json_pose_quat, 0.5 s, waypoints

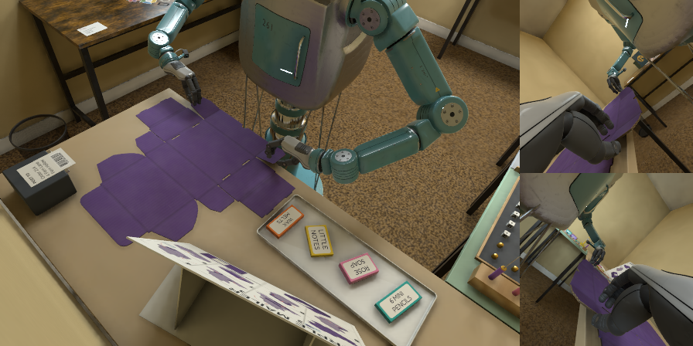R 322 -176 33, 10 53 -84, 16 82 54, 22, tips 15 28 125, 21 65 126, 4 65 125. L 323 182 33, 9 -54 -84, -14 83 -55, 22, tips 15 -28 124, 21 -65 125, 4 -65 125. Base. Camera 924 574 790, -52 -39 -76, -66 74 8
{"right": {"position": [0.322, -0.176, 0.033], "rotation": [0.027, 0.089, 0.955, 0.282], "gripper": 0.022, "thumb": [0.015, 0.028, 0.125], "index": [0.021, 0.065, 0.126], "middle": [0.004, 0.065, 0.125]}, "left": {"position": [0.323, 0.182, 0.033], "rotation": [0.021, -0.079, 0.955, -0.284], "gripper": 0.022, "thumb": [0.015, -0.028, 0.124], "index": [0.021, -0.065, 0.125], "middle": [0.004, -0.065, 0.125]}, "base": [0.000, 0.000, 0.000]}

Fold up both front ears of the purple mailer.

{"right": {"position": [0.322, -0.151, 0.052], "rotation": [0.030, 0.087, 0.946, 0.309], "thumb": [0.015, 0.029, 0.124]}, "left": {"position": [0.323, 0.157, 0.053], "rotation": [0.026, -0.078, 0.948, -0.308], "gripper": 0.021, "thumb": [0.015, -0.029, 0.124], "index": [0.021, -0.065, 0.126]}}
